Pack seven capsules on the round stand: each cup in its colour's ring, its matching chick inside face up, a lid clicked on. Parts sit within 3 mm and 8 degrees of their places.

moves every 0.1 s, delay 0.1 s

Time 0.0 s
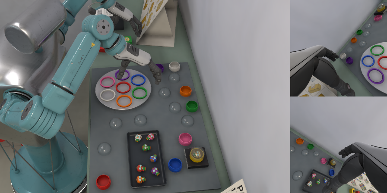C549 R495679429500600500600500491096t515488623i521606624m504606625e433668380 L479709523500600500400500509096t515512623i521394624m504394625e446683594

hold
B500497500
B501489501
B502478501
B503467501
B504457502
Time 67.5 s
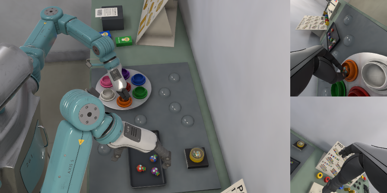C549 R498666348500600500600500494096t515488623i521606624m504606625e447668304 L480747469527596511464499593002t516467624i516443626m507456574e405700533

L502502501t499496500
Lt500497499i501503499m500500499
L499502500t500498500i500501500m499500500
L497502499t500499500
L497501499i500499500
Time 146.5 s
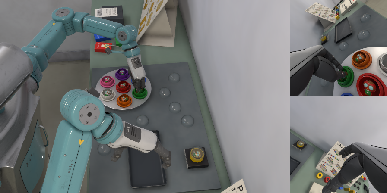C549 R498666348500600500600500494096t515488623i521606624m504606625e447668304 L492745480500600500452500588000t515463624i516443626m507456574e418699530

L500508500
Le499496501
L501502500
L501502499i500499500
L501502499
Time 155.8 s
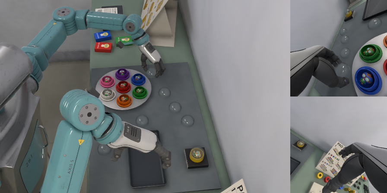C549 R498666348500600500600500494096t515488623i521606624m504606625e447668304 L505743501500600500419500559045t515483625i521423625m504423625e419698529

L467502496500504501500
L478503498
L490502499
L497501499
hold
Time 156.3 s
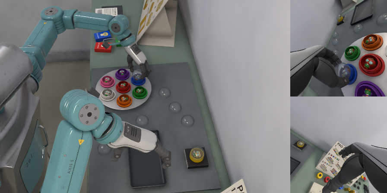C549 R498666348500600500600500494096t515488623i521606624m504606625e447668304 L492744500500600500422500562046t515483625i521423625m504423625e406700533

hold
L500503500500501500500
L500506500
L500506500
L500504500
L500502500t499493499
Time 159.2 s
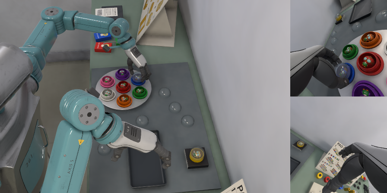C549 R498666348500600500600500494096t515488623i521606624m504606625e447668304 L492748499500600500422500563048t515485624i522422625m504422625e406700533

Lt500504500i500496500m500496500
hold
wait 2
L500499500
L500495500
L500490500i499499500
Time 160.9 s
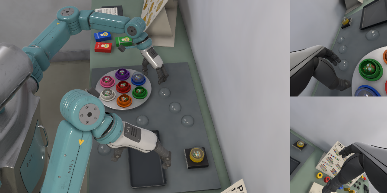C549 R498666348500600500600500494096t515488623i521606624m504606625e447668304 L511741488500600500422500563061t515491624i521416625m504415625e424696527

L526516483
L517512489
L508506495
hold
hold
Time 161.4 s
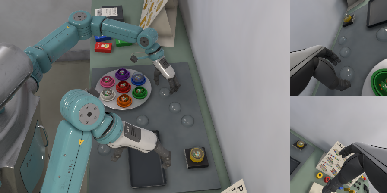C549 R498666348500600500600500494096t515488623i521606624m504606625e447668304 L521747481500600500422500563061t515491624i521416625m504415625e436698521

L500500500
L500501500
L500508500
L500515501
L500517501
L500515501t500497500i500503500m500503500
L500509500t500491500i500509500m500508500
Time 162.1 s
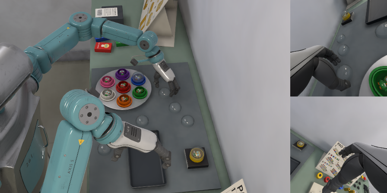C549 R498666348500600500600500494096t515488623i521606624m504606625e447668304 L521752482500600500422500563061t515491624i521416625m504415625e436699521

L500505500t500498500i500501500m500501500
Lt500495500i500503500m500501500
Lt500499500i500502500m500502500
Lt500496500i500505500m500505500
Lt500496500i500505500m500505500
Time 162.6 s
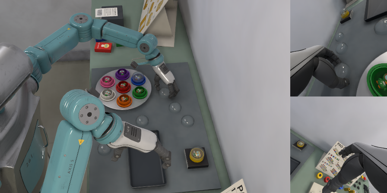C549 R498666348500600500600500494096t515488623i521606624m504606625e447668304 L521754482500600500422500563050t515485624i521421625m504420625e436700521

Lt500501500i500499500m500505500
Lt500498500i500501500m499500500
L500499500t500493499i500504499m500500499
L498492500t500492499
L493483499i500505499m501502499
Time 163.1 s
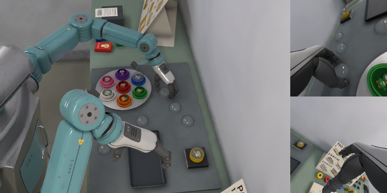C549 R498666348500600500600500494096t515488623i521606624m504606625e447668304 L521754482500600500422500563047t515485624i521423625m504423625e436700521

L479475498m500503500
L464472498
L453480498
L450492497
L459501497
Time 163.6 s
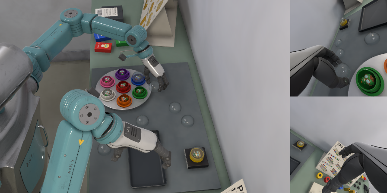C549 R498666348500600500600500494096t515488623i521606624m504606625e447668304 L507743481501600500422500563045t515484624i521424625m504423625e425698527

L473505498
L487504499
L495502500
L499501500
hold
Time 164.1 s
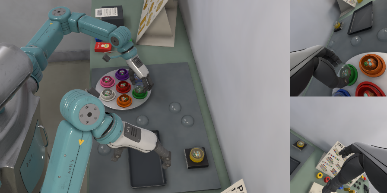C549 R498666348500600500600500494096t515488623i521606624m504606625e447668304 L494744480500600500422500563045t515484624i521424625m504423625e414699531

hold
hold
L500503500
L500506500500499500500
L500506500
L500503500
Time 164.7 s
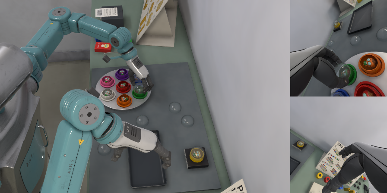C549 R498666348500600500600500494096t515488623i521606624m504606625e447668304 L494745480500600500422500563046t515484624i521424625m504423625e414699531

L500502500
hold
L501502500
hold
L500501500
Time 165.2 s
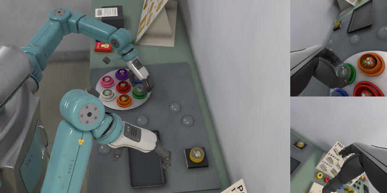C549 R498666348500600500600500494096t515488623i521606624m504606625e447668304 L494747480500600500422500562046t515484624i521424625m504423625e414699531

hold
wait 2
L500501500t501488498i499507499m501504499
L500502500t502482497i499511499m501506499
L500504500t502481497i499512499
L500506500i499513498m500507498
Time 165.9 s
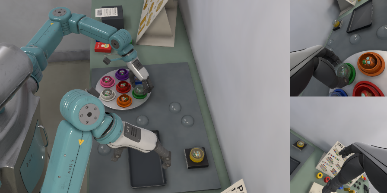C549 R498666348500600500600500494096t515488623i521606624m504606625e447668304 L494748480500600500422500562044t515483624i521424625m504424625e414700531

L500509500t501481497
L500511501
Li500511498
hold
hold
L500504500
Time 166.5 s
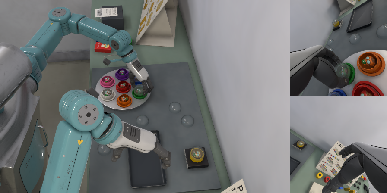C549 R497666348500600500600500494096t515488623i521606624m504606625e447668304 L495748480501600500422501562044t515484624i521425625m504425624e414700531

L500500500t501485498i500508499m500504500
L501500500500500500500t500495500i500503500m500501500
Lt500501500i500499500m500500499
Lt500501500m500499500
L500501500t500501500i500498500m500498500
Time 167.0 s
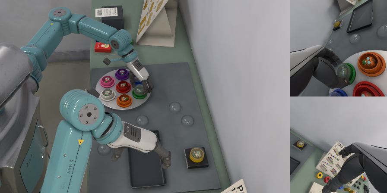C549 R498666348500600500600500494096t515488623i521606624m504606625e447668304 L495748480501600500422500562047t516486624i521424625m504424624e414700531

Lt500502500i500498500m500497500
Lt500504500i500496500m500496500
hold
Lt500502500i500497500m500498500
Li500498500m500498500
L500499500t500499500
L500495500m500499501
L500490500
L500484500
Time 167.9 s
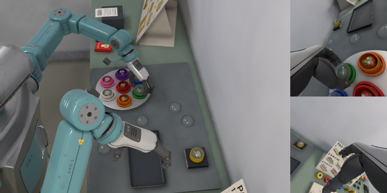C549 R498666348500600500600500494096t515488623i521606624m504606625e447668304 L495747480501600500422501562056t515489624i521418625m504418625e414700531

L500480499t500502500i500497500m500498500
L501481493
L501486484m500498500
L502493471e516492496
L503499461
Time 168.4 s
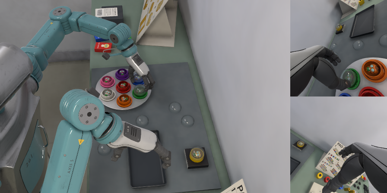C549 R498666348500600500600500494096t515488623i521606624m504606625e447668304 L495739477501600500422501562060t515490624i522416625m504416625e416698530

L504504456
L503509455
L503514455
L503517457
L502516466
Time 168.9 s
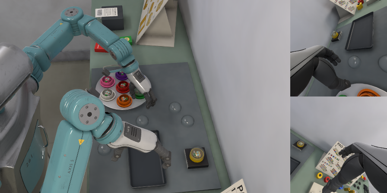C549 R498666348500600500600500494096t515488623i521606624m504606625e447668304 L497742455500600500421500562060t515491624i522416625m504416625e430696524

L501512478
L500506490
L500502497
hold
L500500500
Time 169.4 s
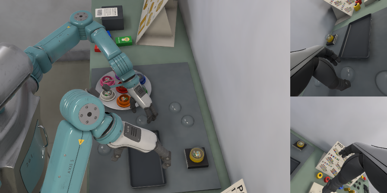C549 R498666348500600500600500494096t515488623i521606624m504606625e447668304 L497747444501600500422500562060t515491624i522416625m504416625e438696520

L500501500
L500508500
L500516500500501501500e500502501
L499518500
L500514501t500497500i500503500m500503500
L500509501t500491500i500509500m500509500
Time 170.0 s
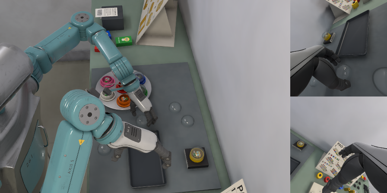C549 R498666348500600500600500494096t515488623i521606624m504606625e447668304 L497753444500600500422500563060t515491624i522416625m504416625e438697520

L500505500t500498500i500501500m500501500
L500502500t500494500i500503500m500501500
L500501500t500497500i500504500m500504500
Lt500496500
Lt500501500i499500500m500505500
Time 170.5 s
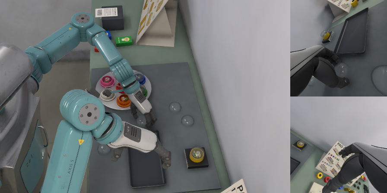C549 R498666348500600500600500494096t515488623i521606624m504606625e447668304 L497755444500600500422500563047t515484625i522422625m504422626e438699520

Lt500497500i499501500m500500499
Lt500492499i500503500m500500499
L500499500i500504500
L499495501i500505500m500503500
L497489504
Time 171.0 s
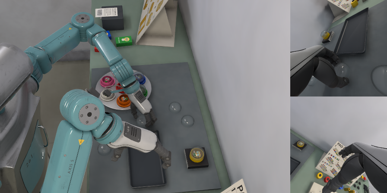C549 R498666348500600500600500494096t515488623i521606624m504606625e447668304 L497754444500600500422500563046t515483624i521422626m504422625e438699520

L490482513i500505499
L482478523
L477479531
L474485535500500500500
L474492535
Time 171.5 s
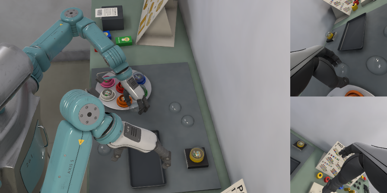C549 R498666348500600500600500494096t515488623i521606624m504606625e447668304 L489745455500600500422500563045t515483624i521423625m504423626e427697526

L475499534
L481502526
L487503517
L494502508
L498501503
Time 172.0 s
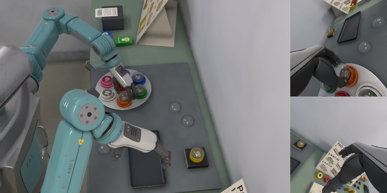C549 R498666348500600500600500494096t515488623i521606624m504606625e447668304 L479744468500600500422501563045t515483624i521423625m504423626e408700532

hold
hold
L500503500
L500506500
L500505500
L500503500
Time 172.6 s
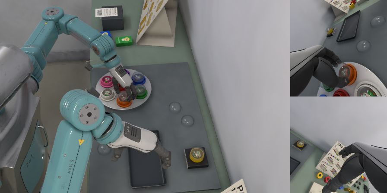C549 R498666348500600500600500494096t515488623i521606624m504606625e447668304 L479746469500600500422500563046t515484624i521423625m504423626e407700532

L500502500
L500502500
L500502500
L500502500
hold
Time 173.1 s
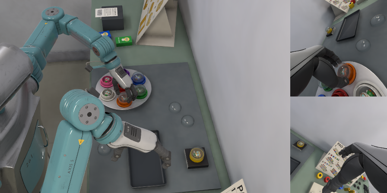C549 R498666348500600500600500494096t515488623i521606624m504606625e447668304 L479747469500600500422500563046t515484624i521423625m504423626e407700532

hold
hold
L500501500t502488498i499507499m501504499
L500502500t502482497i499511498m501506498
L500504500t502481496i499512498
L500506500t502481496i499513498m500507498
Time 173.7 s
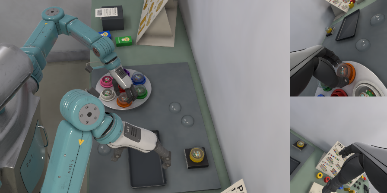C549 R498666348500600500600500494096t515488623i521606624m504606625e447668304 L479748469500600500422500563045t516483624i521423625m504424625e406700532

L500508500
L500510500m500506499
L500510501
hold
Lt500480497i500511498
hold
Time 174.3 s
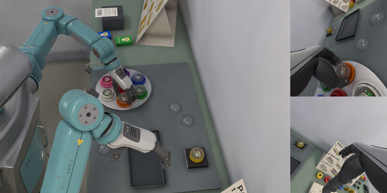C549 R497666348500600500600500494096t515488623i521606624m504606625e447668304 L479749469501600500422501563044t516484624i521424625m504425625e406700532

hold
L500504500
L500500500t500485498i500508499m500504499
L500500500t500495500i500503500m500502500
Lt500501500i500499500m500499500
Lt500501500
Lt500502500i500498500m500498500
Lt500502500i500498500m500498500
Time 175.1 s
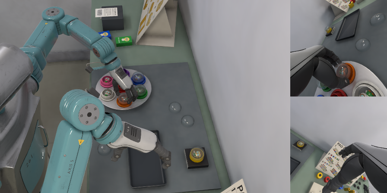C549 R498666348500600500600500494096t515488623i521606624m504606625e447668304 L479748469500600500422500563048t516486624i521423625m504423625e407700532

Lt500504500i500496500m500496500
Lt500502500
Lm500497500
hold
L501499500
L501495500
L500490500i500499500
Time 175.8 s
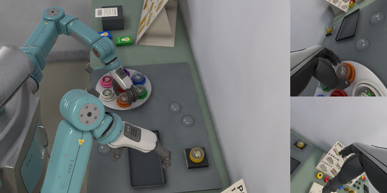C549 R498666348500600500600500494096t515488623i521606624m504606625e447668304 L479748469500600500422500563055t516489624i521419625m504418625e407700532

L500484500
L499480498500501500500t500502500i500497500m501497500
L498482492500503500500
L496487484500507500500
L492497471500512500500
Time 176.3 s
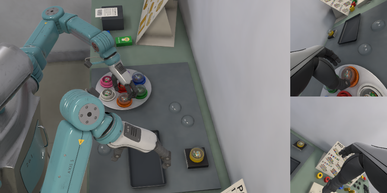C549 R498666348500600500600500494096t515488623i521606624m504606625e447668304 L479741468500600500423500563058t516489624i521417625m504417625e408699532

L489506459500516500500
L488514453500518501500e533495491
L488517455500519501500e534494489
L491515465500515500500
L494512477499509500500
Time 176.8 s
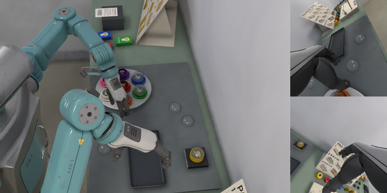C549 R498666348500600500600500494096t515488623i521606624m504606625e447668304 L473744447500600500444499583060t516490624i521416625m505415625e422697528

L496506488499504500500
hold
L500500500
hold
hold
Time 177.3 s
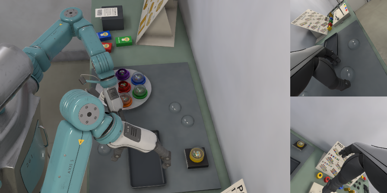C549 R498666348500600500600500494096t515488623i521606624m504606625e447668304 L471747441500600500452500588060t516490624i521416625m505415625e427697526

hold
L500508500
L500516501500501500500
L500518501
L500514500t500496500i500503500m500502500
L500510500t500491500i500509500m500508500
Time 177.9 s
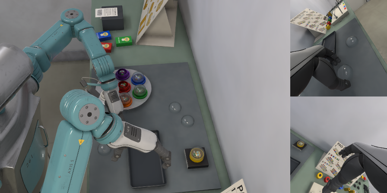C549 R498666348500600500600500494096t515488623i521606624m504606625e447668304 L471752441500600500452500588060t516490624i521416625m505415625e427699526

L500505500t500498500i500501500m500501500
L500502500500500499500t500495500i500503500m500501500
Lt500493499i500504500m500501500
hold
Lm500503500
